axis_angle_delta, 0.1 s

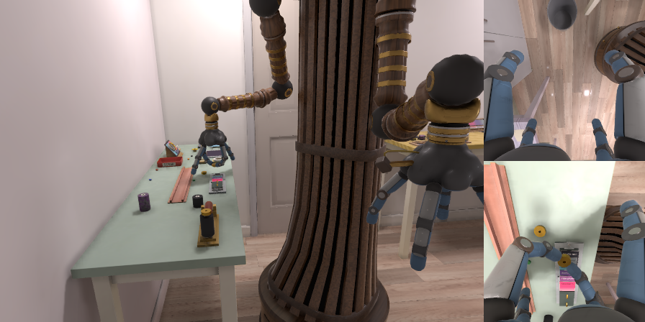R 218 -456 53, -1 0 -100, -5 100 0, 21, tips 0 -21 162, 131 0 168, 0 20 163, -131 0 169. L 492 465 147, 0 0 -100, 0 -100 0, 195, tips 0 110 179, 110 0 179, 0 -110 179, -110 0 179. Base. Camera 1095 537 445, -71 -65 -27, -67 74 -4

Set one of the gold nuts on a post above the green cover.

right position: 3.8 4.6 0.0; rotation: 0.63 -0.56 -0.54 0.9; gripper: 0.7; thumb: 0.0 0.3 -0.1; index: 0.0 0.0 0.0; middle: 0.0 -0.3 -0.2; ring: 0.0 0.0 0.0
left position: 0.0 0.0 0.0; rotation: -0.71 0.70 0.03 0.1
base: 0.0 0.0 0.0
